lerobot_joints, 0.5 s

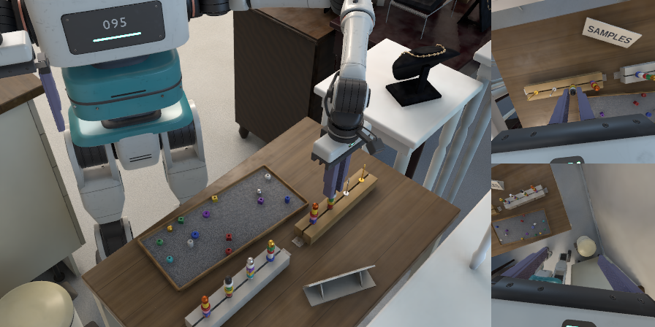R joints 142 36 -114 89 -50 101 -132, 426 -200 384, 0 0 -100, 0 -100 0, 128. L joints 105 62 -113 92 -83 80 53, 479 383 97, 0 0 -100, 42 -91 0, 19. Torso joints 389. Camera 1153 -36 966, -66 21 -72, 30 95 0
{"right_j1.pos": 141.7, "right_j2.pos": 35.8, "right_j3.pos": -113.7, "right_j4.pos": 88.9, "right_j5.pos": -49.8, "right_j6.pos": 100.6, "right_j7.pos": -131.9, "right_grip.pos": 100, "left_j1.pos": 104.9, "left_j2.pos": 61.9, "left_j3.pos": -113.3, "left_j4.pos": 92.2, "left_j5.pos": -83.3, "left_j6.pos": 79.5, "left_j7.pos": 53.3, "left_grip.pos": 15, "t1.pos": 389.2}

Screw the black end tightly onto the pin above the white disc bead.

{"right_j1.pos": 141.8, "right_j2.pos": 35.7, "right_j3.pos": -113.7, "right_j4.pos": 88.7, "right_j5.pos": -49.8, "right_j6.pos": 100.8, "right_j7.pos": -132.0, "right_grip.pos": 100, "left_j1.pos": 105.2, "left_j2.pos": 61.9, "left_j3.pos": -113.6, "left_j4.pos": 92.4, "left_j5.pos": -83.3, "left_j6.pos": 79.5, "left_j7.pos": 116.3, "left_grip.pos": 15, "t1.pos": 388.3}
